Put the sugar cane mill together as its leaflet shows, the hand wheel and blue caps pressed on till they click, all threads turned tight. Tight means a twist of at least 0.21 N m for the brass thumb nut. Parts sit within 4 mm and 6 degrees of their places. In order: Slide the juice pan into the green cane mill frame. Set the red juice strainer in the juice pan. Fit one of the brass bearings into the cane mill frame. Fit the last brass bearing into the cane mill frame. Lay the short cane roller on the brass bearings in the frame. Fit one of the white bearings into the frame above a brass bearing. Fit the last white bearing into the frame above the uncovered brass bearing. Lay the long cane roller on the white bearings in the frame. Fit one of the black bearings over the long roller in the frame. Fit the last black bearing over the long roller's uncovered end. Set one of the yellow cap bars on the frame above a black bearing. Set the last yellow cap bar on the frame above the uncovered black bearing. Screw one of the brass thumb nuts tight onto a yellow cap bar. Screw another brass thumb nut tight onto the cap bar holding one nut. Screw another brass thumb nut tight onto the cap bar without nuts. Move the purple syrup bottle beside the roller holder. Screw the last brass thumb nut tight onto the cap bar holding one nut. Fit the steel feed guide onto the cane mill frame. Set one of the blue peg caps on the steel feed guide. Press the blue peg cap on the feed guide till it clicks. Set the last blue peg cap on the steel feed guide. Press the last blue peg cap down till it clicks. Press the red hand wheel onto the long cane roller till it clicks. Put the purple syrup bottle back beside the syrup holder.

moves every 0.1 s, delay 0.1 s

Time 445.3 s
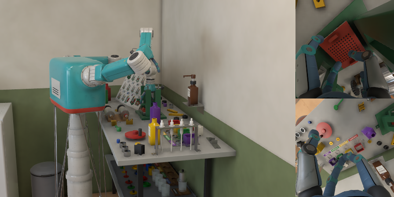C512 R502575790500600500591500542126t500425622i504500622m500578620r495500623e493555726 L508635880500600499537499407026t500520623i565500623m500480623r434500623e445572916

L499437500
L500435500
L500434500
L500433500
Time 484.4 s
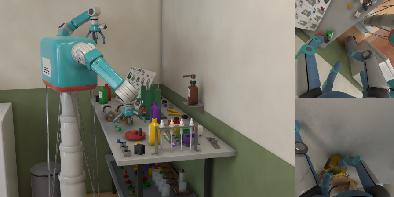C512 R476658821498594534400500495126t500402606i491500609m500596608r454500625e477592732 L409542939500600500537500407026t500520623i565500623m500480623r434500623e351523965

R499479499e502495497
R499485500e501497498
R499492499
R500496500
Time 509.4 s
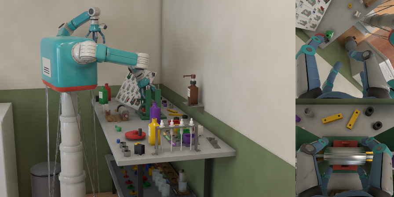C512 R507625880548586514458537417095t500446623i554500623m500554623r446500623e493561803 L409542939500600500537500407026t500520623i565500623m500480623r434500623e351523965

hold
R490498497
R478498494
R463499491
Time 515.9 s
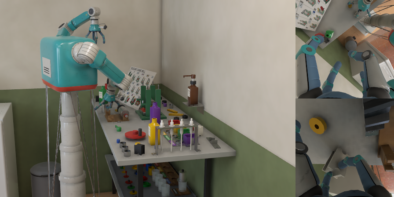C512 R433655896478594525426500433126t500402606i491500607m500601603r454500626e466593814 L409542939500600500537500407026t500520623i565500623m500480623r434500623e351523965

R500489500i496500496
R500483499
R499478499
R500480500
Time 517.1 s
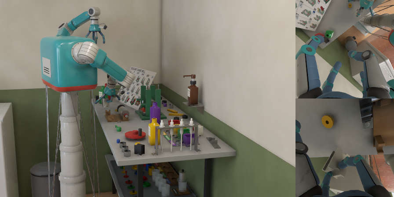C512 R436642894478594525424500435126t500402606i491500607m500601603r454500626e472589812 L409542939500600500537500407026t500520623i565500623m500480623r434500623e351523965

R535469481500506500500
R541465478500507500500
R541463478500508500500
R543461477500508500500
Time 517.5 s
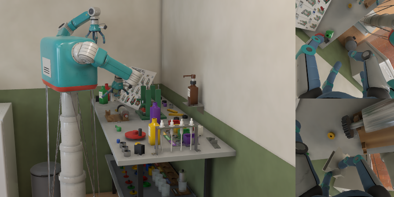C512 R455626885481594528417500444126t500402606i491500607m500601603r454500626e484583802 L409542939500600500537500407026t500520623i565500623m500480623r434500623e351523965

R542462477499507500500
R543463477499507500500
R543462477500508500500
R542462478500508500500
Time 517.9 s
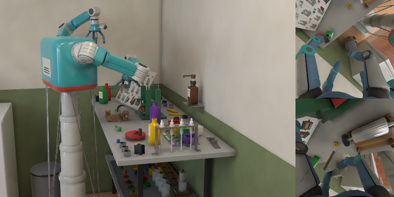C512 R472612876484594530412500453126t500402606i491500607m500601603r454500626e494574790 L409542939500600500537500407026t500520623i565500623m500480623r434500623e351523965

R542463478500508500500
R543462477500508500500
R542462477500507500500
R543462477500507500500
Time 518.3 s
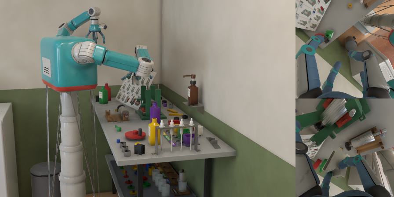C512 R493594865488594532406500465126t500402606i491500607m500601603r454500626e499565779 L409542939500600500537500407026t500520623i565500623m500480623r434500623e351523965

R542464478500508500500
R540467479501508500500
R537474480501507500500
R527497485500505500500
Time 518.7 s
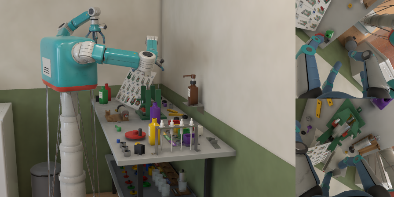C512 R508583857491594534403500474126t500402606i491500607m500601603r454500626e502557772 L409542939500600500537500407026t500520623i565500623m500480623r434500623e351523965

R517520490500503500500
R507539495
R502546498
R499540500
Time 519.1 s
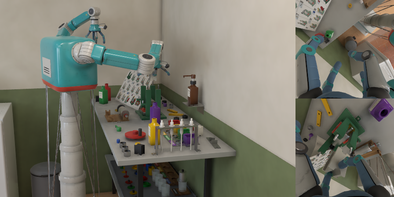C512 R513597855491594534403500477126t500402606i491500607m500601603r454500626e500564768 L409542939500600500537500407026t500520623i565500623m500480623r434500623e351523965

R499526500
R499512500
hold
hold
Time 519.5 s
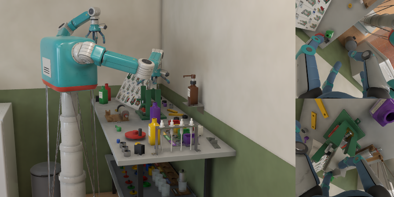C512 R513605855492594534403500477126t500402606i491500607m500601603r454500626e499568768 L409542939500600500537500407026t500520623i565500623m500480623r434500623e351523965

R499499500
R500501501501500500500
R500503501
R500505500501501501500
R499505500
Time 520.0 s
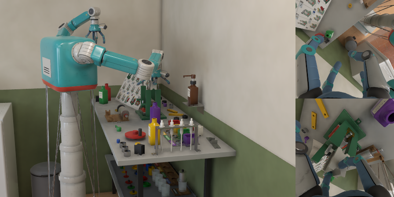C512 R514607855491593535403499477126t500402606i491500607m500601603r454500626e499569768 L409542939500600500537500407026t500520623i565500623m500480623r434500623e351523965

R499504500500500500500
hold
R499500499
hold
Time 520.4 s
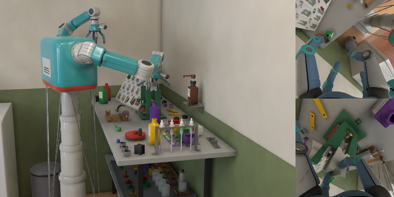C512 R513608855491593535403499477126t500402606i491500607m500601603r454500626e499570768 L409542939500600500537500407026t500520623i565500623m500480623r434500623e351523965

hold
R499506500
R499515500
R500523499
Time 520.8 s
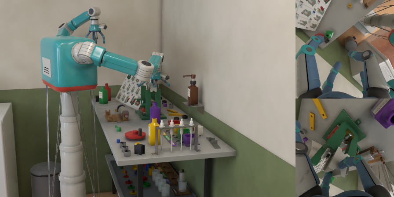C512 R513612855491593535403499477126t500402606i491500607m500601603r454500626e498572768 L409542939500600500537500407026t500520623i565500623m500480623r434500623e351523965

R500529499
R499532499
R499530499
R499526500
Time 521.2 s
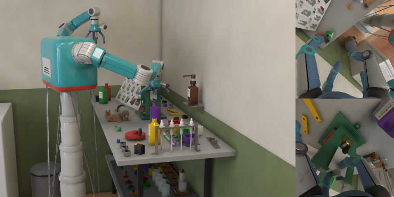C512 R514625855491593535403499477126t500402606i491500607m500601603r454500626e496578768 L409542939500600500537500407026t500520623i565500623m500480623r434500623e351523965

R500522499
R500513500
R499507500
hold
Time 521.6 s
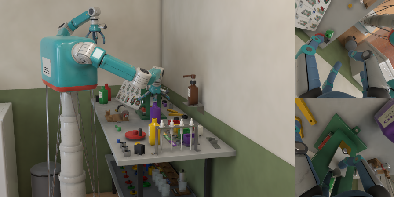C512 R514632855491593535403499477126t500402606i491500606m500601603r454500626e494581768 L409542939500600500537500407026t500520623i565500623m500480623r434500623e351523965

R499499499500500501500
hold
R500499499500500500500
hold
hold
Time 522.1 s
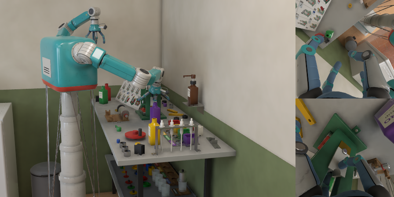C512 R514633855491593535403499477126t500402606i491500606m500601603r454500626e494581768 L409542939500600500537500407026t500520623i565500623m500480623r434500623e351523965

R499499500
Ri499500500r491500499
Ri499500500
Ri501500500r491500499
Ri501500500r493500499
Rr496500500
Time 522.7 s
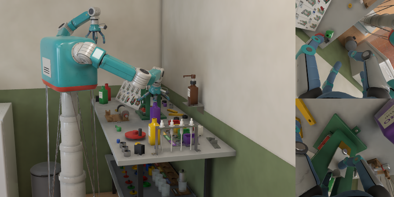C512 R514633855491593535403499477126t500402606i491500606m500601603r445500625e494581768 L409542939500600500537500407026t500520623i565500623m500480623r434500623e351523965

Rr495500500
Rr496500499
hold
Rr498500498
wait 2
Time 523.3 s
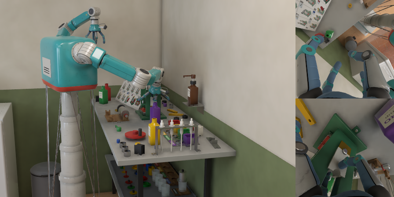C512 R514633855491593535403499477126t500402606i491500606m500601603r440500624e494581768 L409542939500600500537500407026t500520623i565500623m500480623r434500623e351523965

R500495498m500497503
R500489497
R500473497
R499458499
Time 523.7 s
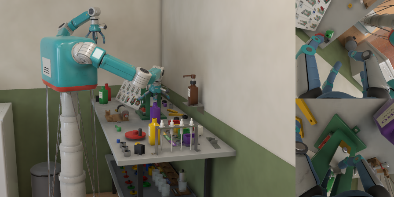C512 R514627854491593535403499477126t500402606i491500606m500599606r439500623e495579767 L409542939500600500537500407026t500520623i565500623m500480623r434500623e351523965

R500448499
R499447500
R500454500
R499464500
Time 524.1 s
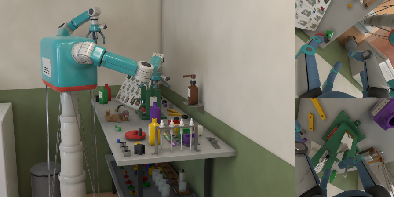C512 R514606854491593535403499477126t500402606i491500606m500598606r439500623e499569767 L409542939500600500537500407026t500520623i565500623m500480623r434500623e351523965

R499480499
R500492499
hold
hold
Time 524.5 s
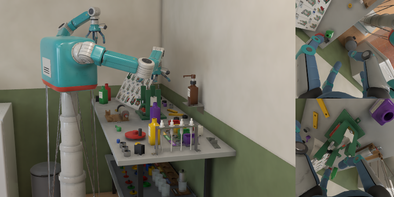C512 R514601854491593535403499477126t500402606i491500606m500598606r439500623e500567767 L409542939500600500537500407026t500520623i565500623m500480623r434500623e351523965

Rt500500501
Rt500515513i502500505m500491508r505500502
Rt500543525i510500515m500465521r515500506
Rt500572524i518500520m500442525r532500508
Rt500589505i520500518m500434518r539500505
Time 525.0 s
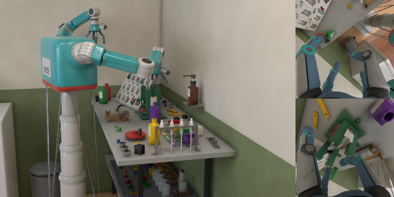C512 R514601854491593535403499477121t500438629i499500619m500573624r450500629e500567767 L409542939500600500537500407026t500520623i565500623m500480623r434500623e351523965

Rt500587481i518500511m500445507r531500502
Rm500465500
R499498500t500524487i503500501m500489499r505500500
Rt500504497i498500497m500493497r502500498
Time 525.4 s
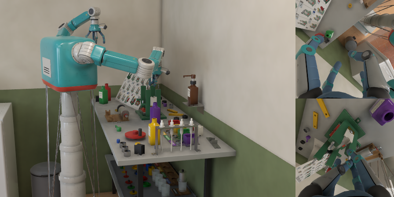C512 R514601854491593535403499477000t500518615i516500630m500525632r479500631e500567767 L409542939500600500537500407026t500520623i565500623m500480623r434500623e351523965

Rt500493505i496500488m500491488r508500488
Rt500485508i500500473m500490472r507500472
Rt500485508i507500467m500498463r500500464
Rt500485507i510500473m500495466r493500472
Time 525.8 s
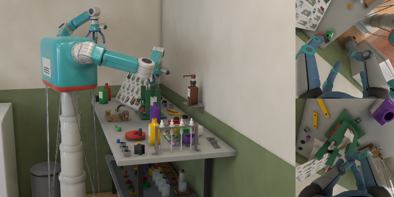C512 R514601854491593535403499477000t500512618i512500607m500522615r489500608e500567767 L409542939500600500537500407026t500520623i565500623m500480623r434500623e351523965

Rm500497477
Rt500494502i504500494m500503493
Rt500498500i502500498m500503498r497500498
Rt500502497m500493502
